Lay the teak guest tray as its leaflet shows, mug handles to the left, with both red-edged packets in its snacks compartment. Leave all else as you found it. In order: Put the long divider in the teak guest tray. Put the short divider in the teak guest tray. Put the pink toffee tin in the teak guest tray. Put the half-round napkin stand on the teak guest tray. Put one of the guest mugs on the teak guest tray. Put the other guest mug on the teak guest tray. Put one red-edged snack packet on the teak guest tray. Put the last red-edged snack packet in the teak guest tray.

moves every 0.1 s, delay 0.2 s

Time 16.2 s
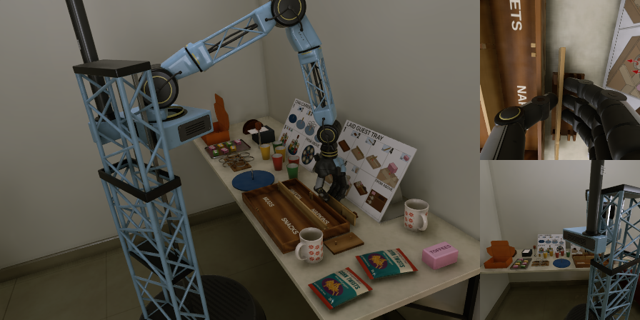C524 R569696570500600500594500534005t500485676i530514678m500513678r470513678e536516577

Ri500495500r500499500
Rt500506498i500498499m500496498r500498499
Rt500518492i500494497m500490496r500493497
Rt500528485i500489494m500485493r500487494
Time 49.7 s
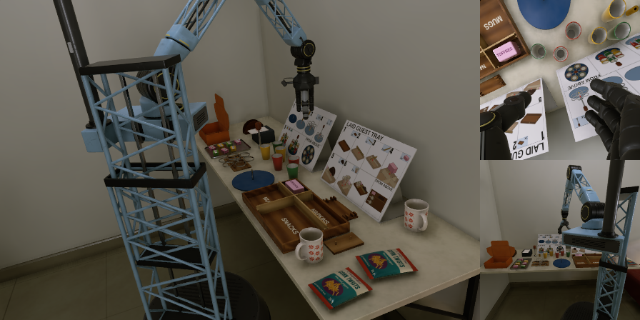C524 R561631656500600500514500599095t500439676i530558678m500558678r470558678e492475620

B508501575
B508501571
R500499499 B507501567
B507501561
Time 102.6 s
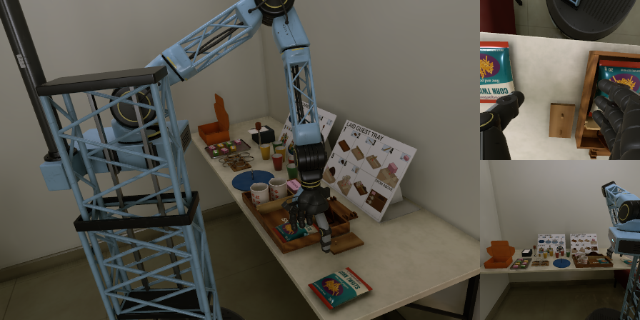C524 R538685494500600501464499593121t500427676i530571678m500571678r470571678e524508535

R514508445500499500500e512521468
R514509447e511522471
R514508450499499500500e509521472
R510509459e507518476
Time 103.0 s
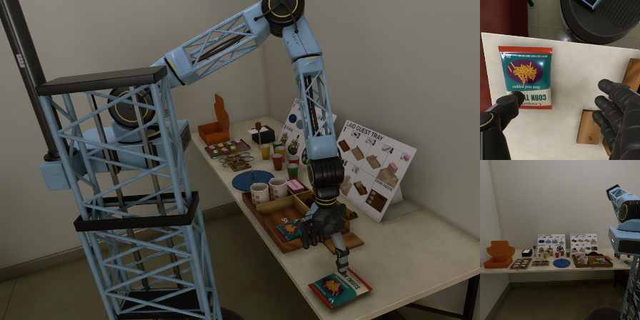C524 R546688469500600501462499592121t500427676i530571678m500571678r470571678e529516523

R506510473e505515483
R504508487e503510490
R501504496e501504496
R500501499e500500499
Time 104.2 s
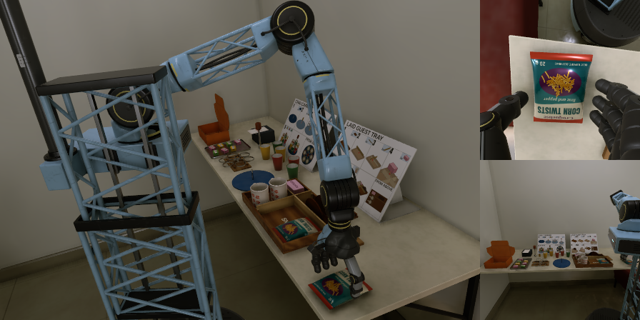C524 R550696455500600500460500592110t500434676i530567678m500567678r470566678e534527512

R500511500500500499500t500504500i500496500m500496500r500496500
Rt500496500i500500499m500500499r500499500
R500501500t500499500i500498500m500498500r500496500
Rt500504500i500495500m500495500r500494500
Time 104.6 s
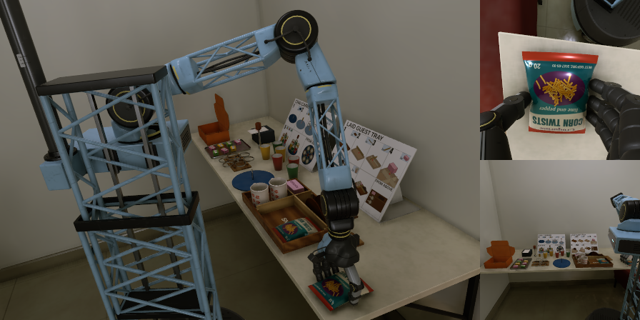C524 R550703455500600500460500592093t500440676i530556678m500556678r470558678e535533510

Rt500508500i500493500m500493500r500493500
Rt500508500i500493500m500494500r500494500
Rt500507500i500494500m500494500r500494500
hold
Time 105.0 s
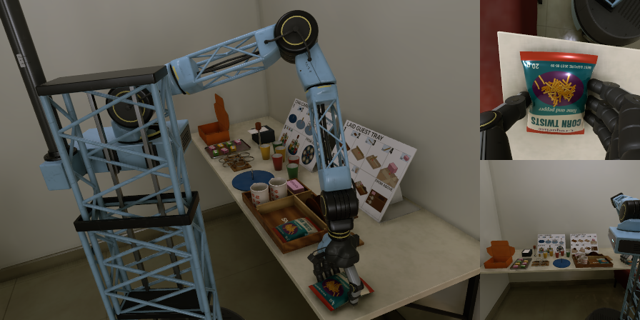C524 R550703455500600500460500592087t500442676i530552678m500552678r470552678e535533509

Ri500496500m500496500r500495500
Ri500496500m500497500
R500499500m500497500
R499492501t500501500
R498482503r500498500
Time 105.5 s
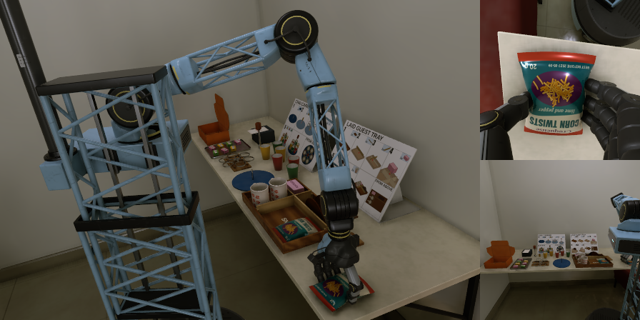C524 R550703455500600500460500592079t500446676i530548678m500548678r470548678e535533509

R495474515501500500500
R491473531502501501500
R488477545503501502500e490471526
R486482552504501502500e490474526
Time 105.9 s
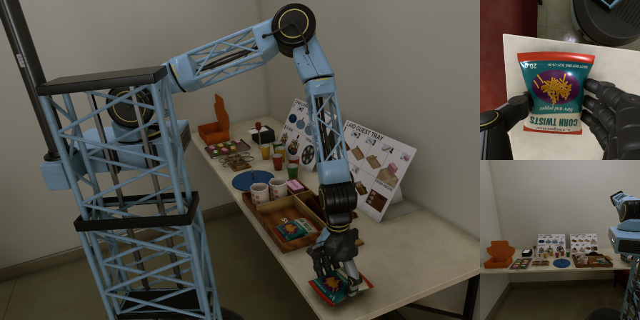C524 R549697457500600501460500592077t500446676i530546678m500546678r470546678e534527512

R485485553504501502500e490477526
R485487554504501502500
R485488555504501502500
R485489555504501501500
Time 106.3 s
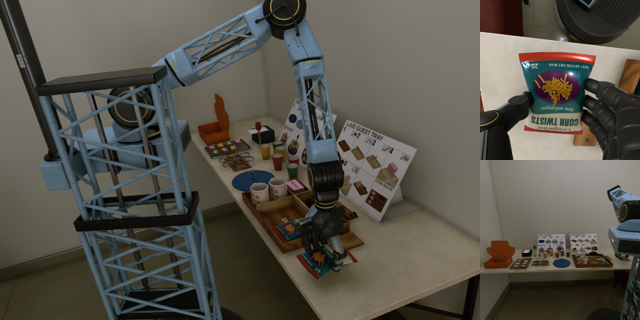C524 R543689476499600505462495592077t500446676i530546678m500546678r470546678e529516522

R485490555504501501500t500500499
R485491554505501502500
R485491555505501502500e488485521
R484491554504501502500t500501500e487485520
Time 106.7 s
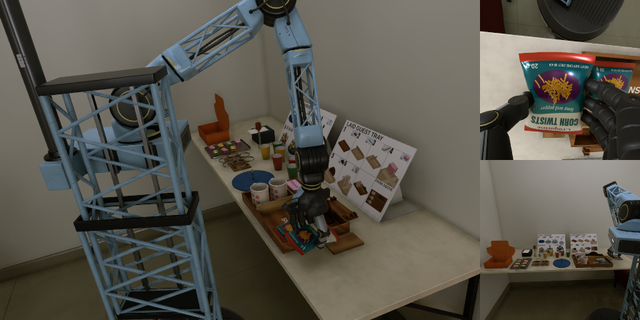C524 R536684499497599510463490593077t500446676i530546678m500546678r470546678e524508533

R484493555504501502500
R484496555505501502500
R485498555505501501500
R485497555504501501500
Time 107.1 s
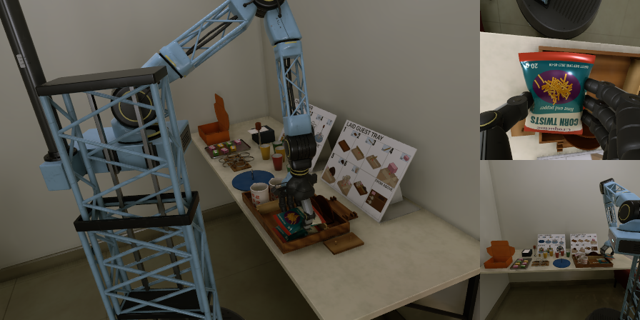C524 R529681521495599516465483592078t500445676i530546678m500546678r470546678e518502542

R486497553504501501500
R486498550504501501500
R489502536e496500511
R494505522502500501500e500504505
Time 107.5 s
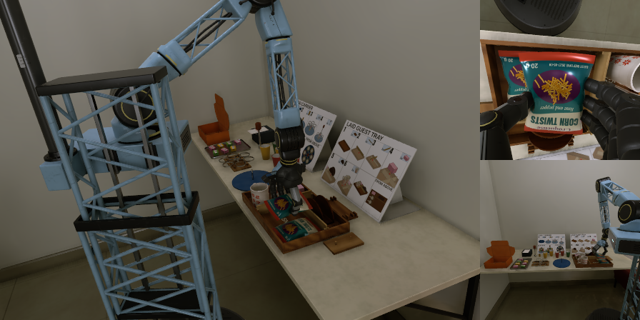C524 R522680544493598521467478592078t500445676i530546678m500546678r470546678e513499552

R498505510
hold
R499500500501500500500
hold
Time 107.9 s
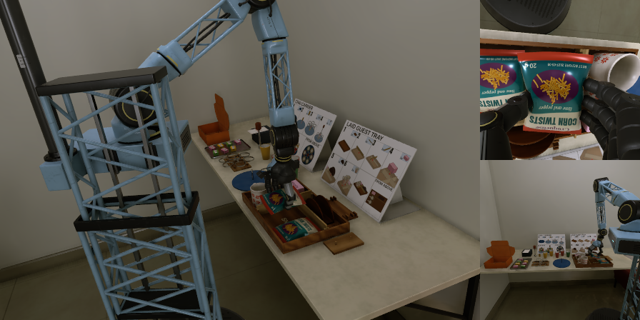C524 R519681555492597524468475591078t500445676i530546678m500546678r470546678e512500556

hold
hold
hold
R499506501
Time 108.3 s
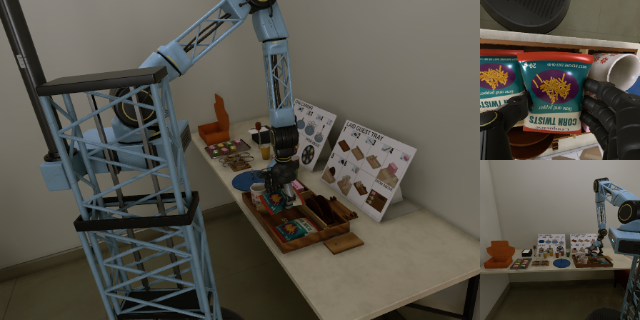C524 R519681555492597524468474591078t500445676i530546678m500546678r470546678e513500555

R499514502
R499524502501500501500
R500529501
R500528499500500500500
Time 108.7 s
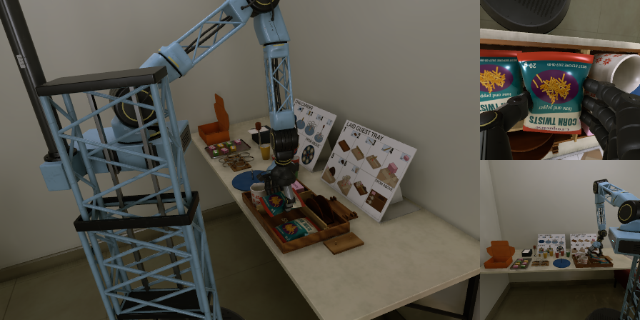C524 R518685556492597525468474591078t500445676i530546678m500546678r470546678e514503556

R500523500
R500515500
R500510500
hold
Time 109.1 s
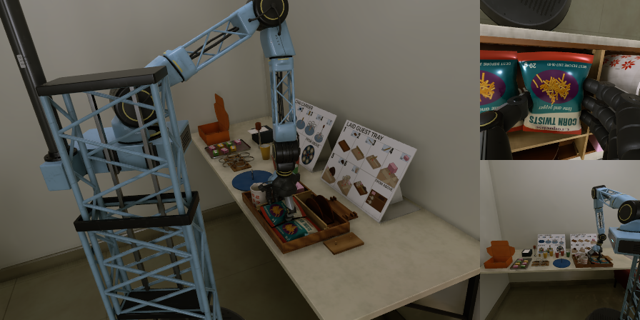C524 R518695556491596525468474591078t500445676i530546678m500546678r470546678e519514558

hold
hold
hold
hold
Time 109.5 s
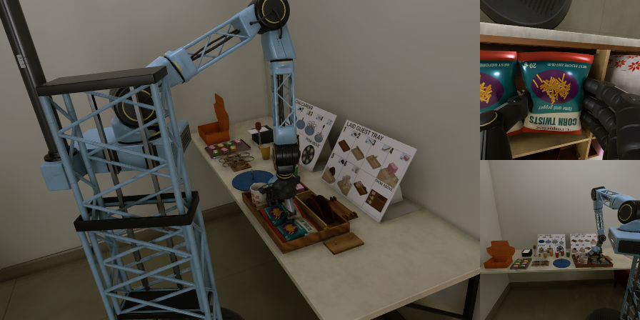C524 R518698556492596525468474591078t500445676i530546678m500546678r470546678e520517559

R500500499
R501499496t500500501i500501500m500501500r500501500
R502497493t500497500i500506500m500506500r500506500
Rt500495500i500512500m500511500r500511500
Rt500495500i500512500m500512500r500512500
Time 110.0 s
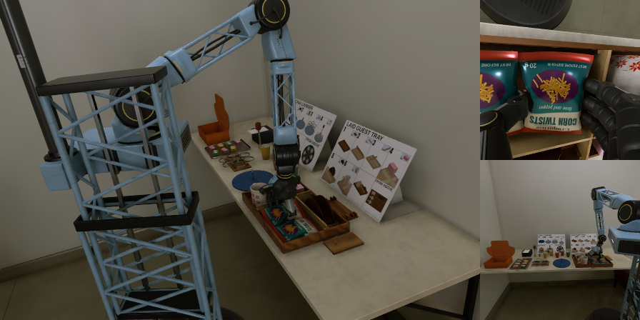C524 R519698555492597525468474591078t500444676i530546678m500546678r470546678e520517559

Rt500495500
R500500500t500497500
hold
R500497499t500498500i500502500m500502500r500502500
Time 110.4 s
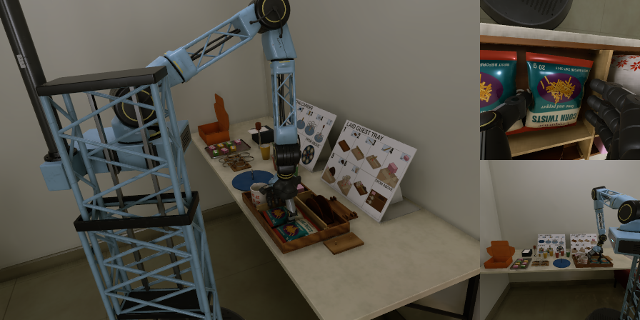C524 R519697554492596525468474591095t500440676i530558678m500558678r470558679e520516558

R500488498t500495500i500505500m500505500r500505500
R501476497t500492500i500509500m500509500r500508500
R501464496t500489500i500511500m500511500r500511500
R499456496498500499500t500487500i500512500m500512500r500512500
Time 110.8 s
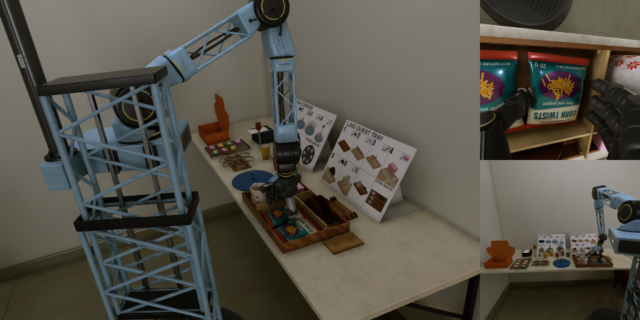C524 R519694553492596525468474591101t500437676i530561678m500561678r470561679e519514557

R492451497493500498500t500489500i500509500m500509500r500510500
R486449499488500497500r500506499
R482450501485500496500
R483456500486499496500e449454520
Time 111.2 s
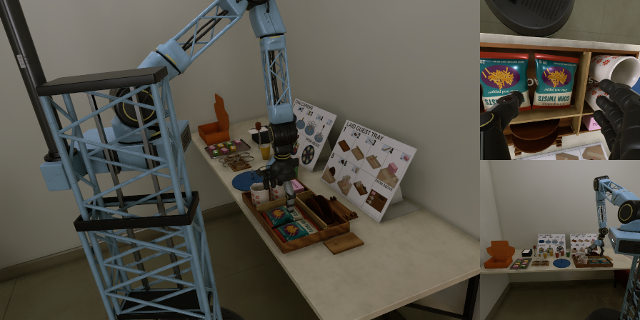C524 R518676552494598519468480592126t500424676i530574679m500574679r470574679e510497556

R487468500489500497500e458469519
R492480500492500498500e470483519
R497491500e483494515
Re494499508
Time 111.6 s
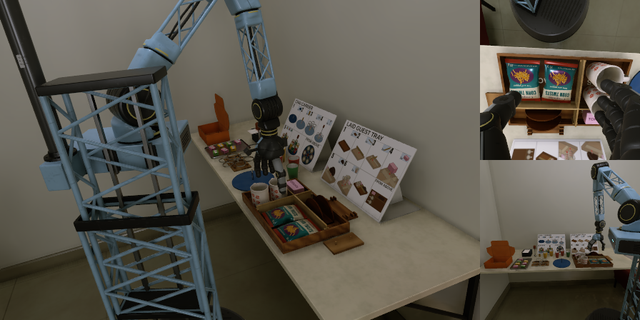C524 R512660551499600504467496594129t500422676i530575679m500575679r470576678e490478562

hold
hold
hold
hold
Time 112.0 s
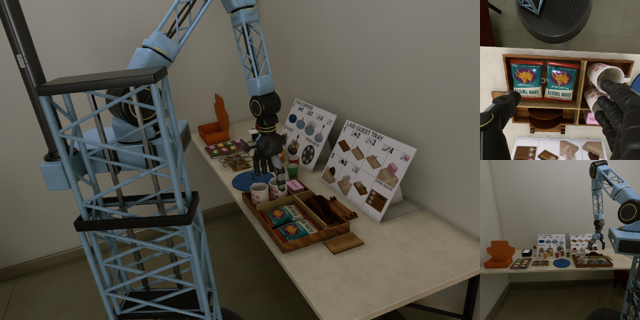C524 R511658551500600500467500594130t500422676i530575679m500575679r470576678e486476566

hold
hold
hold
hold
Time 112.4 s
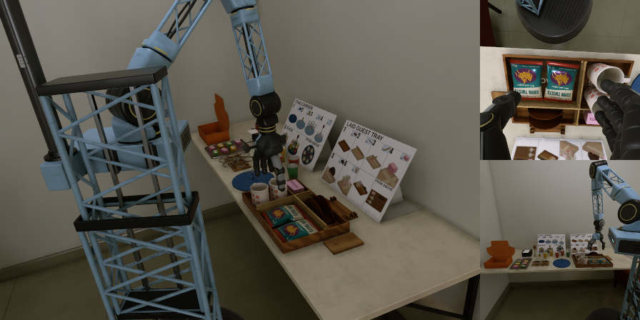C524 R511658551500600500467500594130t500422676i530575679m500575679r470576678e486477566

hold
hold
hold
hold
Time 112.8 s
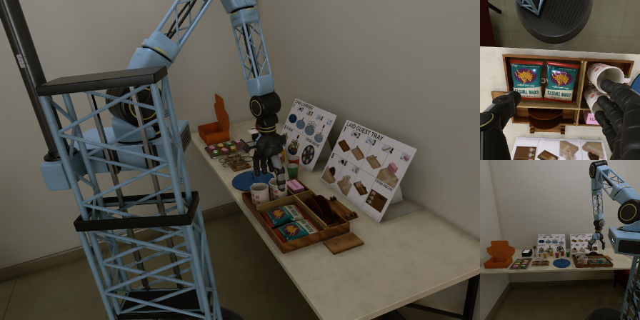C524 R511658551500600500467500594130t500422676i530575679m500575679r470576678e486477566

done
